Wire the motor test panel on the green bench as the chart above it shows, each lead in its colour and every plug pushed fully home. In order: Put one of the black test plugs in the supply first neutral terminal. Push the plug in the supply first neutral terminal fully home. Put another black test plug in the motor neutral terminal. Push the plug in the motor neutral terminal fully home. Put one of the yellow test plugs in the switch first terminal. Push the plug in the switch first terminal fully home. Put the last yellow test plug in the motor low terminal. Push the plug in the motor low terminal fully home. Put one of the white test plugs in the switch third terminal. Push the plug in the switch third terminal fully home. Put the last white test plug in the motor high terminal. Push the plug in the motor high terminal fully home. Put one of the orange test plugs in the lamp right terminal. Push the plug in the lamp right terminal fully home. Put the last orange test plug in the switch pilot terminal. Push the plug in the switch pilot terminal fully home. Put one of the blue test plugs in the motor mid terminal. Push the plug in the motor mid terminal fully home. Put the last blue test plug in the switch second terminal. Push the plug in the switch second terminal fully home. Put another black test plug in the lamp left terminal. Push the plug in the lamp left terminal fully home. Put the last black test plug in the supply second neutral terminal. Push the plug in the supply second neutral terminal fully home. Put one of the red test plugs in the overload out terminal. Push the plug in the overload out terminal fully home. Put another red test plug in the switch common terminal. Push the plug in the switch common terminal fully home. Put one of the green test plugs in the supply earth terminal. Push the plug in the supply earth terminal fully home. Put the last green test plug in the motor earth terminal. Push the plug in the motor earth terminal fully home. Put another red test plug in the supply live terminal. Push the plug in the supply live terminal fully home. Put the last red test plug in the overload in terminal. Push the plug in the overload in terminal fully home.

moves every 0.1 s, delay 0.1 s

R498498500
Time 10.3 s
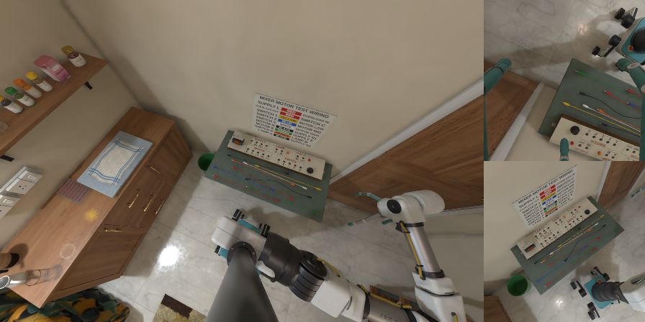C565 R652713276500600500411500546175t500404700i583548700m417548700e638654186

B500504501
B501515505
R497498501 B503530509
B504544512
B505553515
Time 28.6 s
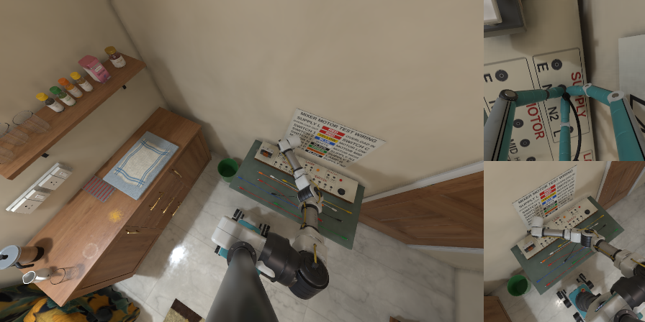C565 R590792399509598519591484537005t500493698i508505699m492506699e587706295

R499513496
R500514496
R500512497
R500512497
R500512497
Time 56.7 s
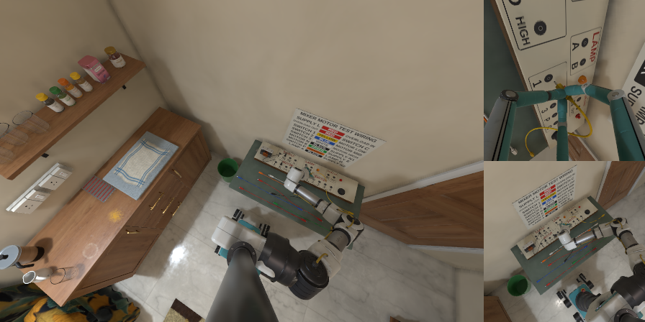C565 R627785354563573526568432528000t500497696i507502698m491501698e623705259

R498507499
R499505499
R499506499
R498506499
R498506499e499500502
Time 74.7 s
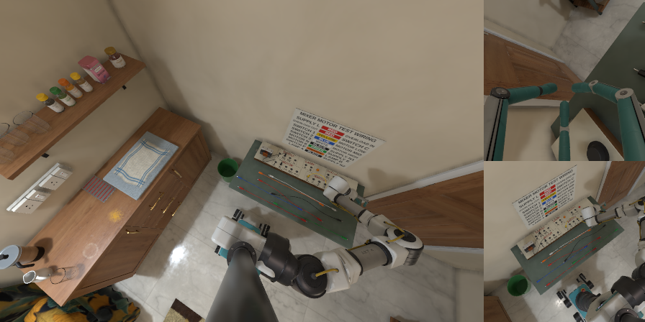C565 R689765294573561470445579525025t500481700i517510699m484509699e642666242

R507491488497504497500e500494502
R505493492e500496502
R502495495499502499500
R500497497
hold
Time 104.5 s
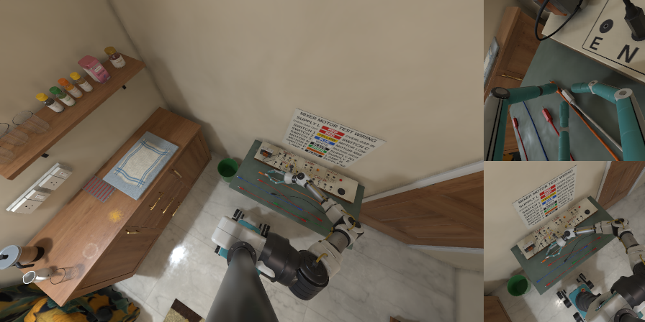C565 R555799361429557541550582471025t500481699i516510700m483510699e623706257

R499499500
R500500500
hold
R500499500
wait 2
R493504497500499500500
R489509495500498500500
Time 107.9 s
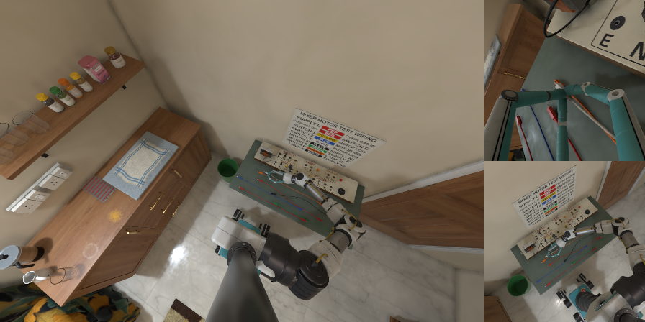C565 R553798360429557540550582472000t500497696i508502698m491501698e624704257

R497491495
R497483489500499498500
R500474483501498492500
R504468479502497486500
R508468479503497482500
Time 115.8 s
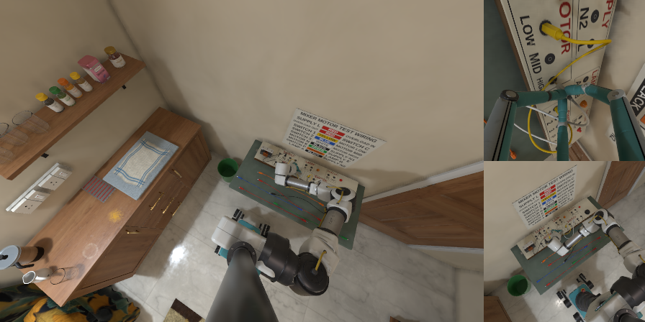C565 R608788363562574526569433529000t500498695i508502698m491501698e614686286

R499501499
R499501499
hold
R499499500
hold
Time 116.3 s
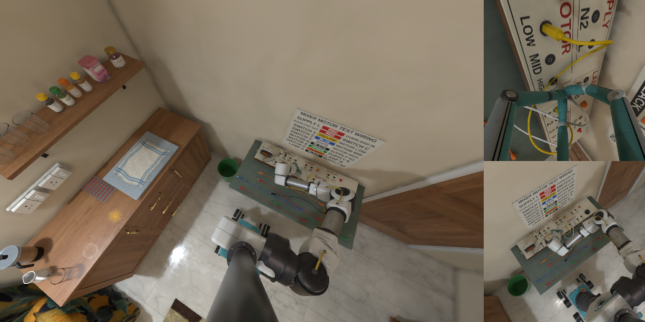C565 R608788364562574526568433529000t500498695i508502698m491502698e614686286

hold
R499500499
hold
hold
R494500499
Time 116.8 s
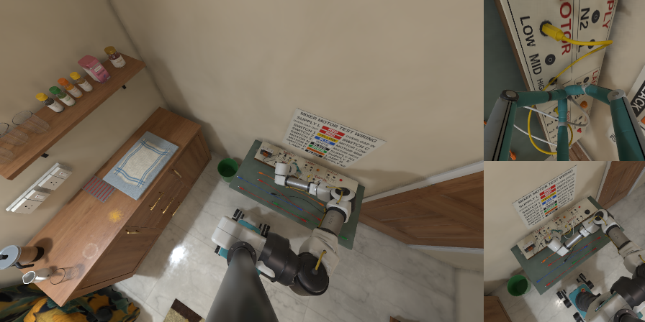C565 R608788364562574526568433529000t500498695i508502698m491502698e614686286

R490500499
R486500499
R485499500
R484499500
R484499500
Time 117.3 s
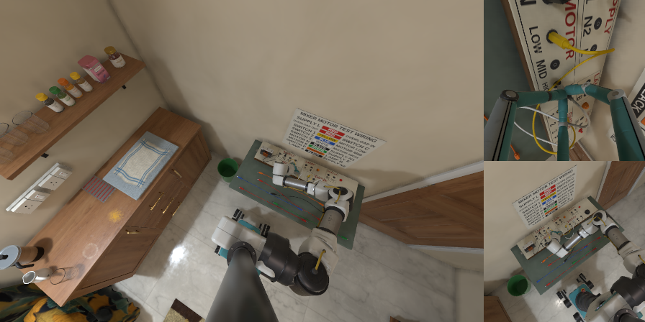C565 R603789363562574526568433529000t500499695i508501698m492502698e612687287

R487499499
R489500499
R492500499
hold
hold
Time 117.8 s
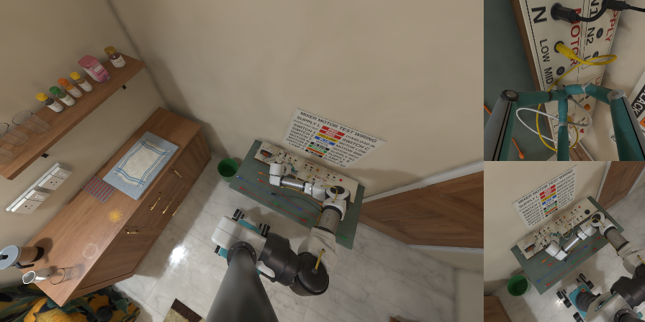C565 R599789363562574526568433529000t500499695i508501698m492502698e610689289

hold
R496499500
R494499500
R492499500
R492499500
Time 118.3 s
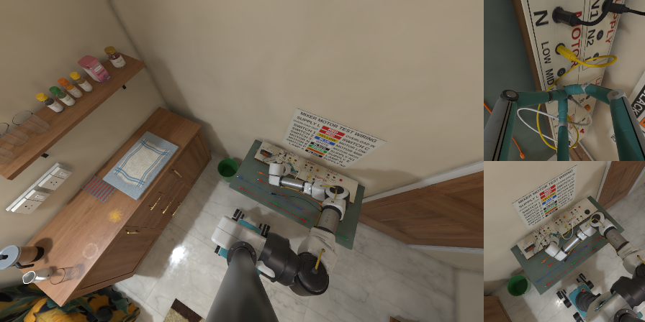C565 R598789363562574526568433529000t500499695i508501698m492502698e610689289

hold
hold
R501499499e502496500
R504498499
R506498500
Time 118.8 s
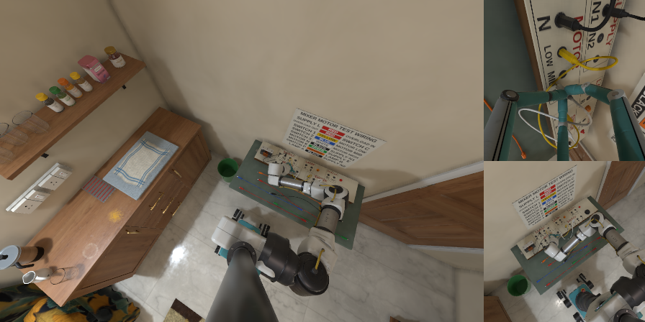C565 R597789363562574526568433529000t500499695i508501698m492502698e609689290

R506499500i471487486
R507499500
R507499500
R507499500
R506499500
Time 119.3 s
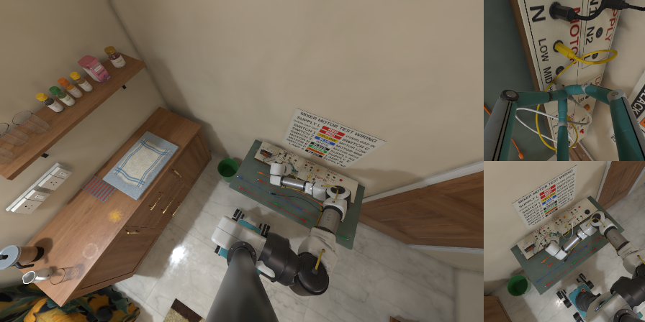C565 R600789363562574526569433529000t500499694i508502698m491502698e611688289

R505498500
R505498500
R505498500
R505499500
R505499500
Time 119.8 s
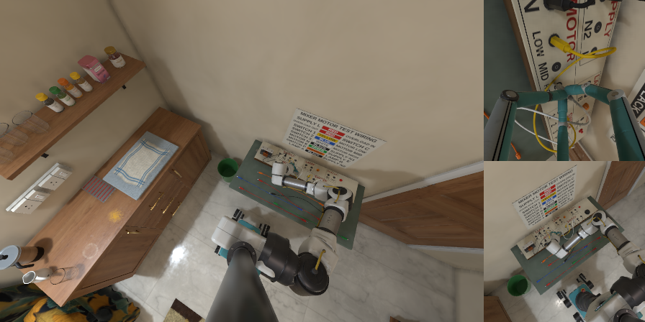C565 R603788363562574526569433529000t500499695i508502698m491502698e612688288

R505499499
R504498499
R504498500
R504497500
R504496500
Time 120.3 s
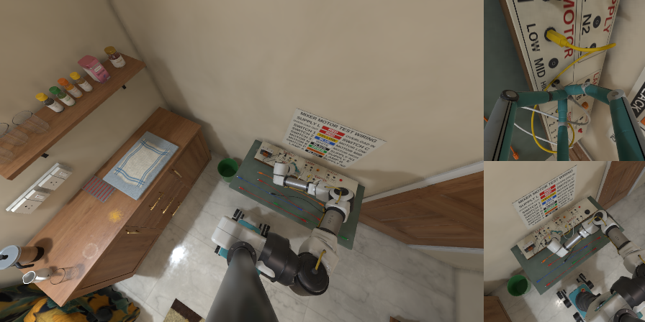C565 R606788363562574526569433529000t500499695i508502698m491502698e613687287

R503496500
R501496500
hold
hold
hold
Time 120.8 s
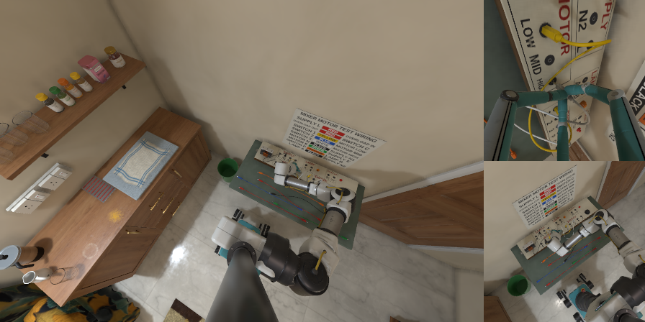C565 R607787364562574526569433529000t500499695i508502698m491502698e614687286

R498500497504500498500
R498502496507500497500
R498505496506500497500e501515491
R499505498e500515492
R499506499
R498505499
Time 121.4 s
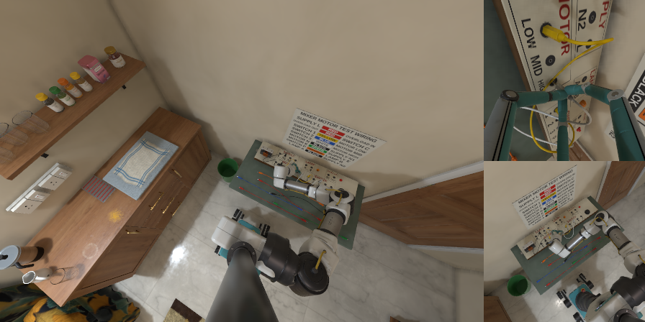C565 R607789363564571530567430525000t500499695i508502698m491502698e614691284

R498505499
R498505498
R499505499m529486486
hold
Ri471486485
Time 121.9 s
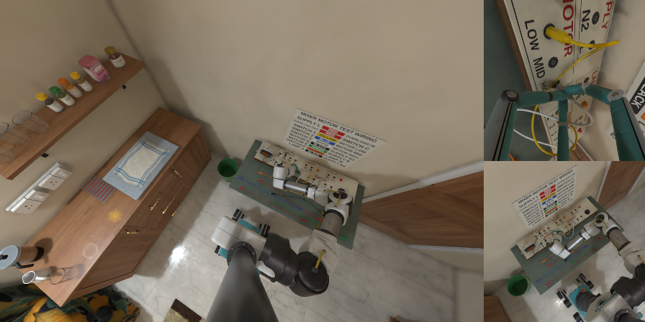C565 R607790363564570530566429524000t500500694i508502698m491502698e614693284

R498501499
hold
Ri472486486m528486486
Rt500505498i479490490m521491490
R499500499t500493502i494499497m506499497
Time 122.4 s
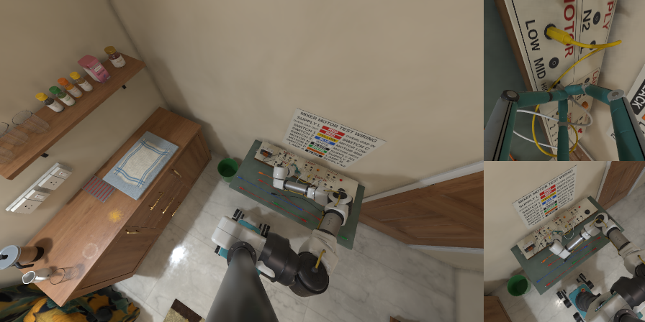C565 R607790363564570530566429524000t500500694i508502698m491502698e614693284

Rt500485505i505505501m496505501
Rt500485505i507507502m494506502
Ri507507502m493507502
R499498500499500501500m496503501
R501496501497500507500i501500500m499501500
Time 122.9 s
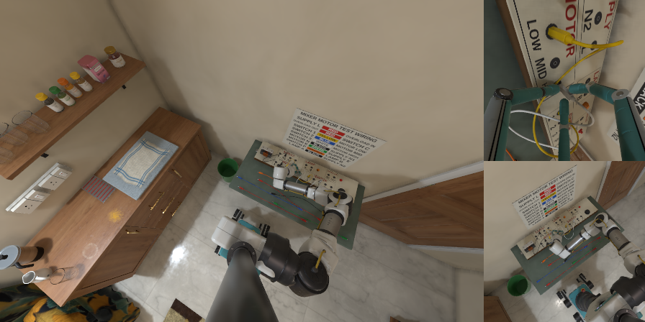C565 R607791363564571530566429525019t500484699i514508700m486508700e614693283

R503494502493499515500i499499500m501499500
R506493502490499524500
R508493503487499529500e525473485
R509492504486499532500e521473488
R508492505486499532500
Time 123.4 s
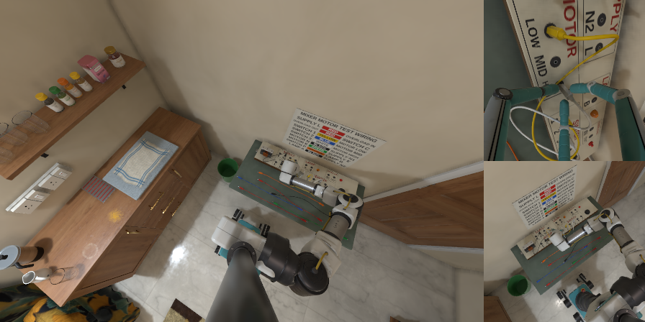C565 R608791363544587522581451532020t500484700i514508700m486508700e621686279

R507493505488499530500
R505494505490499525500t500503500i497498500m503498500
R502497502494499517500t500505500i495497500m505497500
Rt500505500
R498500499t500505500i495497500m505497500
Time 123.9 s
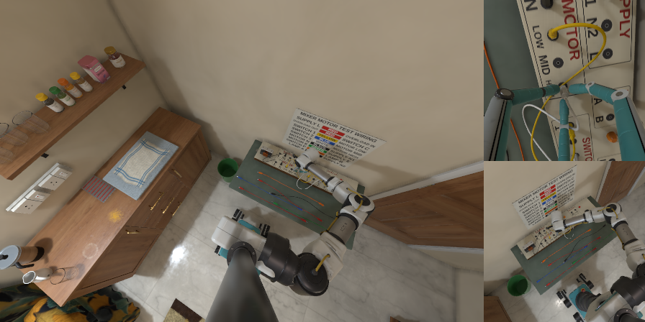C565 R608789364505600506592493539014t500487700i512507700m488507700e624680277

R499501499t500505500i495497500m501500500
R499502499t500502500i499499500
R499503499t500509497i488493495m512493495
R499503499t500517493i478487489m523487490
R499503499t500523490i470483485m531482485
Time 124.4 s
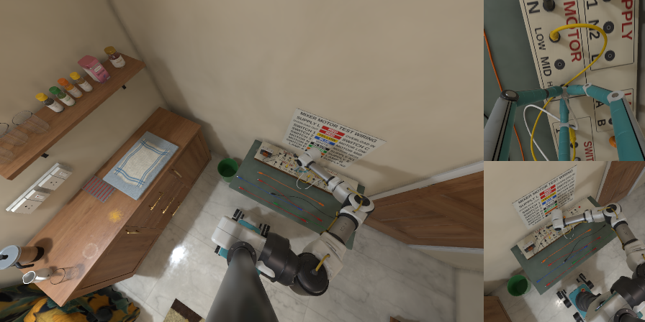C565 R608790364502600505592496539008t500491700i509505700m490506700e624681277

R499505498i471483485
R499506498
R499508497
R499509497
R499511496
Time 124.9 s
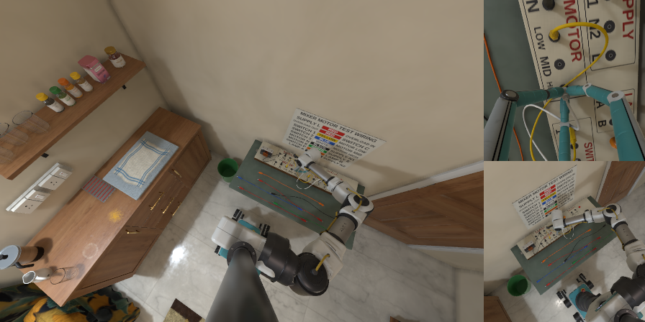C565 R609791364502600506592496539005t500493698i508505700m491506699e624681278

R499513496
R499514496
R499514496
hold
hold
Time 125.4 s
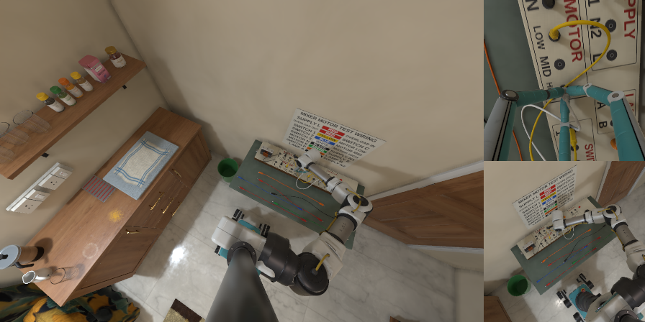C565 R609792365503600506592495539005t500494698i508505699m491506699e624682278

hold
R499506498t500518493i474484487m526484487
R498500499t500507497i487491494m514491494e499497503
R498499499t500495501i501499499m500499499
Rt500491501i506503500m495502500
Rt500491501m494503500
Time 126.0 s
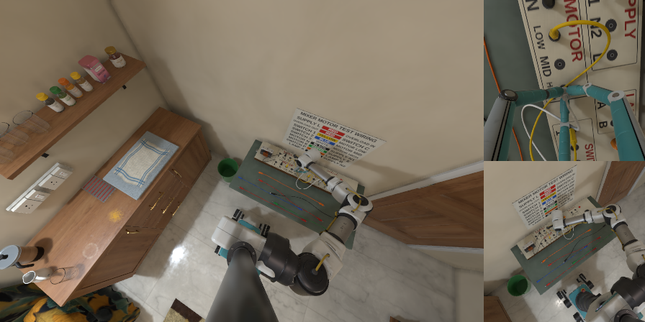C565 R609792364502600505592496539007t500492698i509505699m491506699e624682278

R498499499t500497501i502502501m498501501
R498499500t500502500i498499500m501499500
R499500501
Rt500504500i496497500m504498500
Rt500504500i496497500m504498500
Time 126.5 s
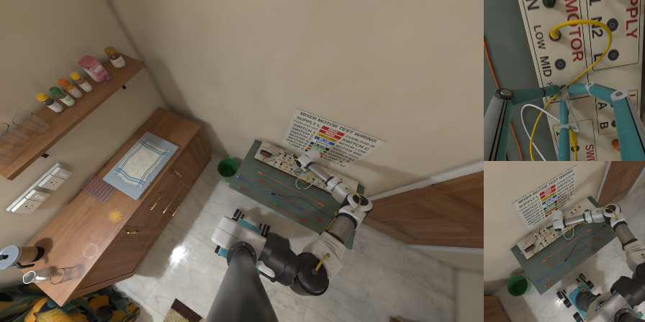C565 R608793364502600505592496539014t500487699i512507700m488507699e623682278

Rt500504500i496497500m504498500
Rt500505500i499500500m500500499
Rt500501500i497499499m502499499
Rt500508497i488493495m512493495
Rt500514494i479488491m521488492
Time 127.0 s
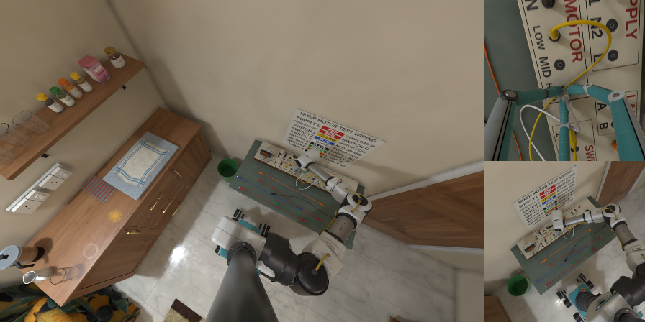C565 R608793364502600505592496539009t500491700i510506700m489506700e623682278

Rt500519492i474485487m526485488
hold
hold
R498498500
R498497500
R498496500
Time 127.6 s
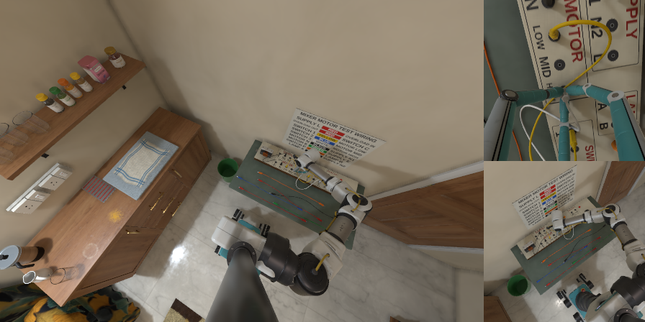C565 R608793364502600505592496539005t500493699i508505700m491505699e623682278

R499494500
R499493499
R499493499
R498492499
R498492500
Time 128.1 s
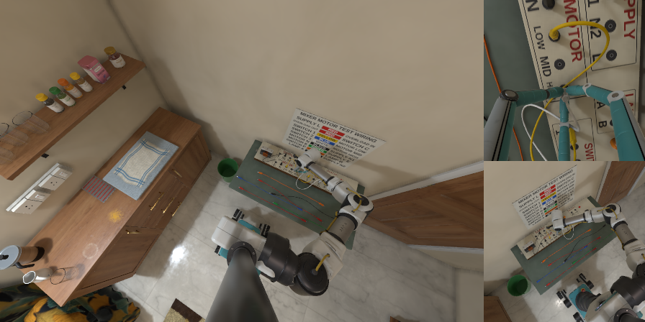C565 R608792364502600505592496539005t500493699i508505700m491505699e623681277

R499492499
R499494499
R500495499
hold
R499498499
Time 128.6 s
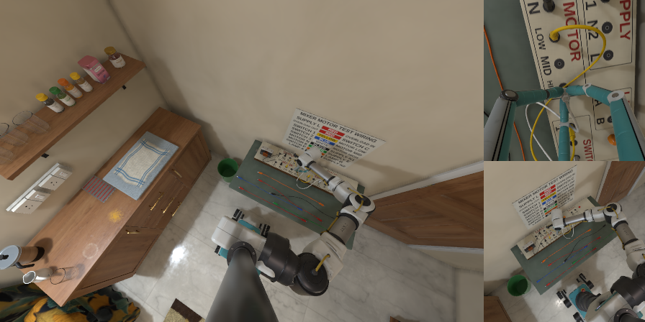C565 R608789364502600505592496539005t500493699i508505700m491505699e624680277

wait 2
R497498499
R495498498
R494498497
R494498496
R495500496
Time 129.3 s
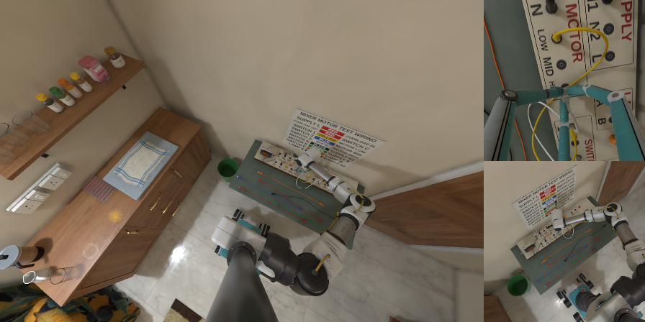C565 R607789363502600505592496539005t500493699i508505700m491505699e624680277

R497501497
R498502498
R499502499
hold
R498501500
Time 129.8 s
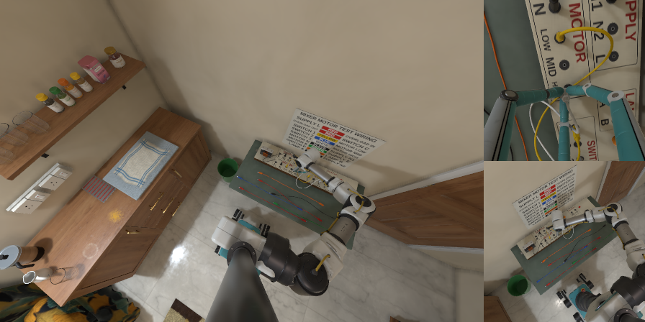C565 R606790363502600505592496539005t500493699i508505700m491505699e624680276

R498501500
hold
R499501499
R499501499
hold
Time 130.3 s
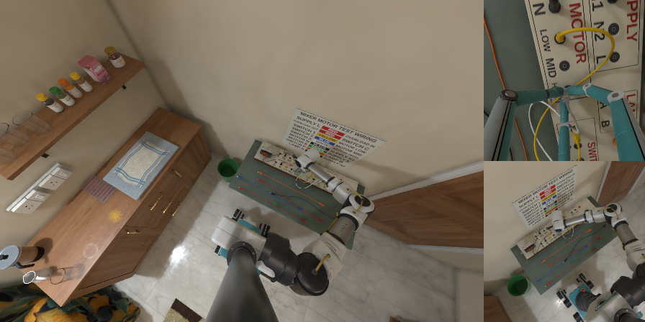C565 R606790363502600505592496539005t500493699i508505699m491505699e624681277

R499499499
hold
hold
hold
hold
hold
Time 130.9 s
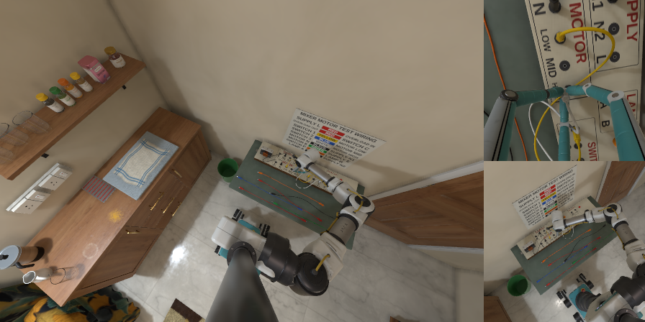C565 R606790363502600505592496539005t500493699i508505699m491505699e624681277

R502499499
R505499499
R509499500
R511499500
R512499500
R513499500
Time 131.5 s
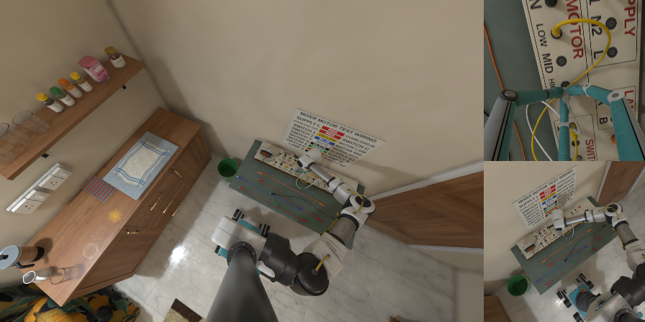C565 R609790363502600505592496539005t500493699i508505699m491505699e625681276

R514498500
R515498500
R513499500
R510499500
R506499499
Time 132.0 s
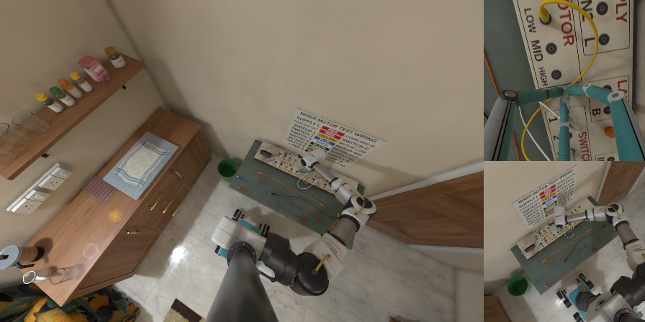C565 R616790363502600505592496539005t500493699i508505700m491505699e625681275

R504499499
hold
hold
hold
R499498500
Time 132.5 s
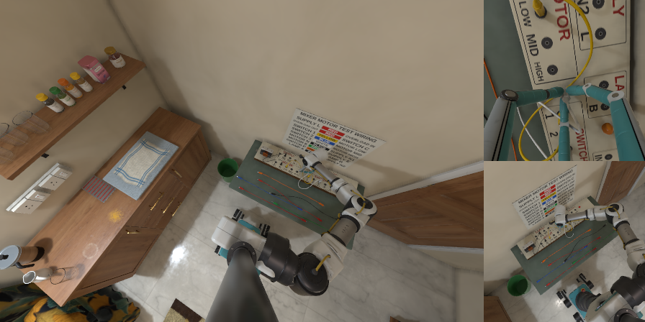C565 R618790363502600505592496539005t500493699i508505700m491505699e626681275

hold
R496497500500500499500
R493497500
R489498501500500498500
R487498501
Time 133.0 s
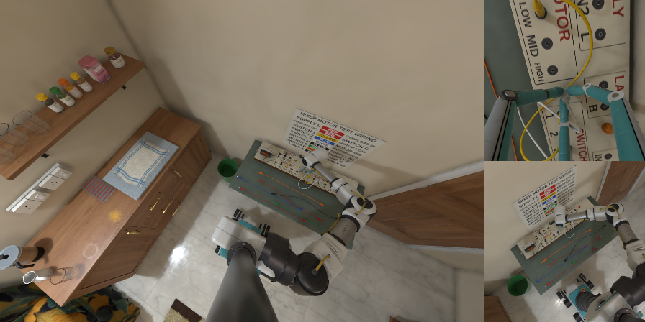C565 R617790363503600505592495539005t500493699i508505700m491505699e625681275

R485499501
R486498501500500499500
R486498501500500499500
R487498501e497498505
R488498501
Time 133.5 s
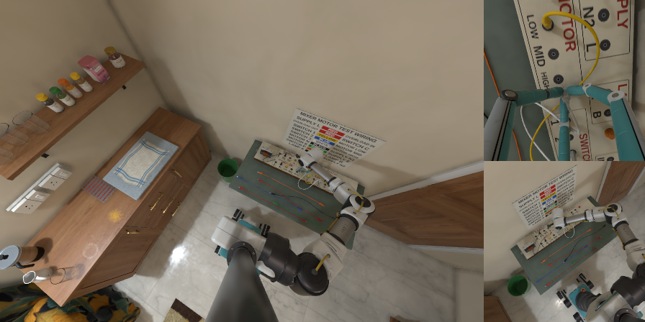C565 R612790363505600505592494539005t500493699i508505700m491505699e624681276

R490498501
R492499500
hold
hold
R498500500
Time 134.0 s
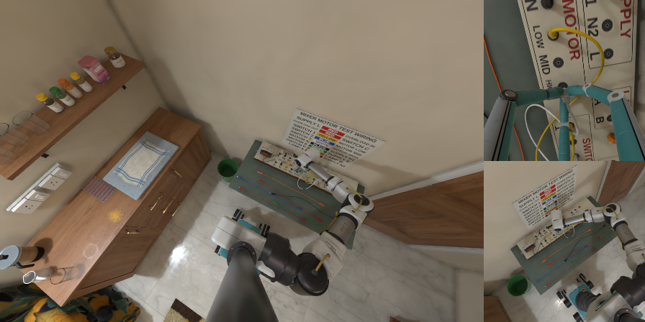C565 R609790364505600505592493539005t500493699i508505700m491505699e623681278

R498501500
R498502499
R498503499
R499503499
hold
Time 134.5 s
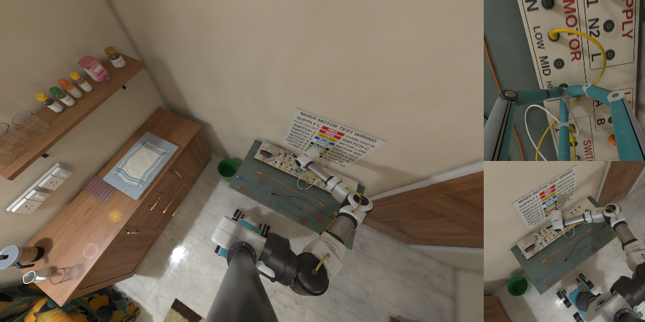C565 R608791364505600505592494539005t500493699i508505700m491505699e623681278

hold
hold
R499502499t500521490i470482484m530483484
R499505499t500522490i469482483m531482484
R499507499t500522490
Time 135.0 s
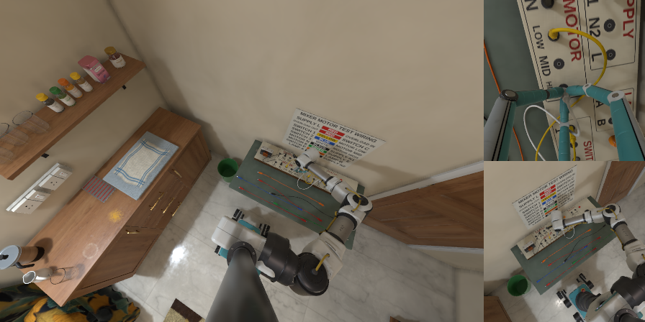C565 R609792364505600505592493539005t500493698i508505699m491505699e623682278

R499508498
R499508497
R499510496
R499510496
R499511496
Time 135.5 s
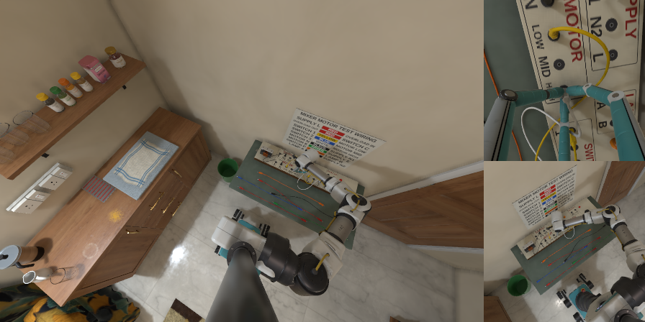C565 R609793365505600506592493539005t500493698i508505699m491505699e623683279

R500511496
R500512496
R500509497
hold
hold
